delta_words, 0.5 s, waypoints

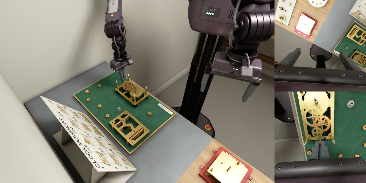R -97 685 802, 0 100 0, -72 0 -69, 4. L 257 404 391, 0 100 0, -92 0 38, 110. Base. Camera 811, -1 71 70, 100 2 0

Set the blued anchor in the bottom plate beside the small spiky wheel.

R down 13 tipaway 0 close 4 L right 0 B500500500
